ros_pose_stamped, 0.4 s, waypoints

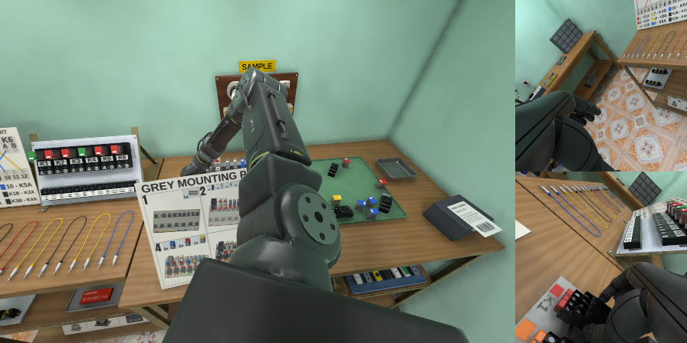R 448 -517 838, 2 5 -100, 93 36 4, 15, tips 13 19 104, 14 54 105, 5 38 52, -9 36 47, -18 35 43. L 506 258 1161, 0 0 -100, -100 0 0, 81, tips 13 10 103, 18 -89 104, 3 -90 105, -11 -90 102, -24 -88 86. Base. Head -75 43. Camera 73 -80 1407, 19 -71 -68, -97 -26 0
right_pose: {position: {x: 0.4481, y: -0.5174, z: 0.8379}, orientation: {x: -0.565, y: -0.825, z: -0.026, w: 0.003}}
right_gripper: {position: 0.0145}
right_thumb: {thumb_x: 0.0125, thumb_y: 0.0190, thumb_z: 0.1043}
right_index: {index_x: 0.0136, index_y: 0.0542, index_z: 0.1049}
right_middle: {middle_x: 0.0054, middle_y: 0.0379, middle_z: 0.0523}
right_ring: {ring_x: -0.0087, ring_y: 0.0362, ring_z: 0.0467}
right_little: {little_x: -0.0181, little_y: 0.0347, little_z: 0.0432}
left_pose: {position: {x: 0.5065, y: 0.2577, z: 1.1607}, orientation: {x: 0.707, y: -0.707, z: -0.001, w: 0.001}}
left_gripper: {position: 0.0806}
left_thumb: {thumb_x: 0.0126, thumb_y: 0.0104, thumb_z: 0.1033}
left_index: {index_x: 0.0177, index_y: -0.0890, index_z: 0.1043}
left_middle: {middle_x: 0.0034, middle_y: -0.0895, middle_z: 0.1052}
left_ring: {ring_x: -0.0105, ring_y: -0.0901, ring_z: 0.1021}
left_little: {little_x: -0.0237, little_y: -0.0879, little_z: 0.0857}
base: {forward: 0.0000, left: 0.0000, turn_left: 0.000}
head: {pan: -1.309, tilt: 0.751}

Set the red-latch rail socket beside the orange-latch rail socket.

right_pose: {position: {x: 0.4486, y: -0.5181, z: 0.8349}, orientation: {x: -0.565, y: -0.824, z: -0.026, w: 0.002}}
right_gripper: {position: 0.0184}
right_thumb: {thumb_x: 0.0127, thumb_y: 0.0160, thumb_z: 0.1046}
right_index: {index_x: 0.0138, index_y: 0.0573, index_z: 0.1051}
right_ring: {ring_x: -0.0090, ring_y: 0.0356, ring_z: 0.0470}
right_little: {little_x: -0.0178, little_y: 0.0347, little_z: 0.0433}
left_pose: {position: {x: 0.5070, y: 0.2572, z: 1.1606}, orientation: {x: 0.707, y: -0.707, z: 0.000, w: 0.001}}
base: {forward: -0.0001, left: 0.0000, turn_left: 0.000}
